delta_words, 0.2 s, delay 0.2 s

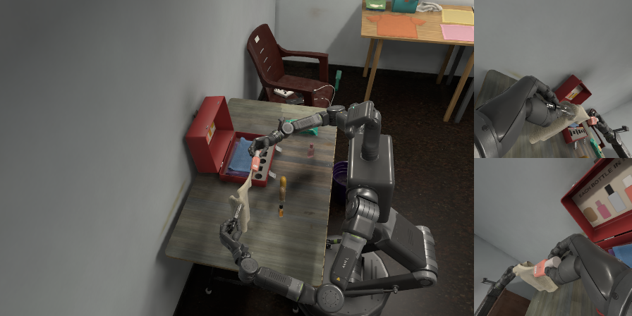R 47 1293 1315, -23 9 -97, -97 0 23, 16, tips 16 32 124, 21 62 126, 5 64 124, -12 58 122, -28 60 109. L -63 1300 934, 24 4 97, 97 0 -24, 13, tips 17 -32 124, 20 -57 125, 5 -63 125, -13 -54 121, -28 -55 109. Base. Camera 2257, -3 71 71, 100 4 0

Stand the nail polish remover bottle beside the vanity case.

R away 4 tipaway 0 close 15t503532486i499480492m500486493r500500500l500500500 L left 2 near 5 tipaway 0 close 13t503465484i499515494m500517492r500499500l500500500 B500500500
